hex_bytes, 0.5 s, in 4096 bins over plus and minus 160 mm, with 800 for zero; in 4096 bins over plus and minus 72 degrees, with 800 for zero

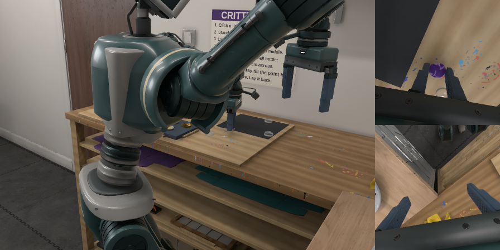R 270 199 743, 0 100 0, -42 0 91, 110. L 182 452 1258, 0 100 0, -37 0 -93, 31. Base. Camera 500, 1 34 94, 100 -2 0

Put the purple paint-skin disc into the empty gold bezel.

8008008008008008000001C79286CB8047FE3FBBEA800800800
